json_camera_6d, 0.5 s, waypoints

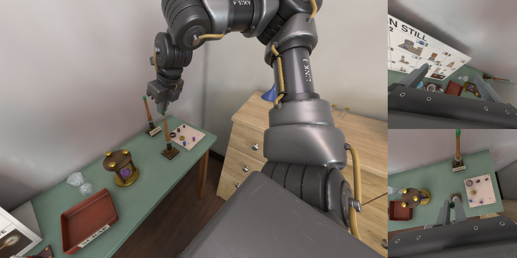R -117 -75 476, -32 56 77, 60 -50 62, 12. L -551 122 110, -22 22 95, 51 -80 31, 110. Base. Head -42 39. Camera 493, 0 -77 -63
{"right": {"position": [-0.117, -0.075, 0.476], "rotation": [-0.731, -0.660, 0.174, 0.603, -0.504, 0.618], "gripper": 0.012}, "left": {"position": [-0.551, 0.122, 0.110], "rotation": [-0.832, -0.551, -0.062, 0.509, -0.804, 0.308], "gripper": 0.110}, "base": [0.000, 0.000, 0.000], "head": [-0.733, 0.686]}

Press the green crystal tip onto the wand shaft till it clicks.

{"right": {"position": [-0.116, -0.055, 0.492], "rotation": [-0.731, -0.659, 0.180, 0.603, -0.499, 0.622], "gripper": 0.000}, "left": {"position": [-0.551, 0.122, 0.110], "rotation": [-0.832, -0.551, -0.062, 0.509, -0.804, 0.308], "gripper": 0.110}, "base": [0.000, 0.000, 0.000], "head": [-0.731, 0.685]}
